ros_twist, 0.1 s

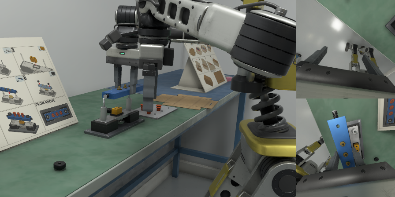R 393 34 134, 0 0 -100, 92 -39 0, 40. L 301 292 166, 0 0 -100, 0 -100 0, 110. Base. Camera 255 1020 331, 7 -97 -22, -100 -8 5

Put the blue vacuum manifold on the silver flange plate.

right_twist: {linear: {x: 0.029, y: -0.040, z: -0.005}, angular: {x: 0.00, y: 0.00, z: 0.00}}
right_gripper: {position: 0.030}
left_twist: {linear: {x: 0.000, y: 0.000, z: 0.000}, angular: {x: 0.00, y: 0.00, z: 0.00}}
left_gripper: {position: 0.110}
cmd_vel: {linear: {x: 0.000, y: 0.000}, angular: {z: 0.00}}
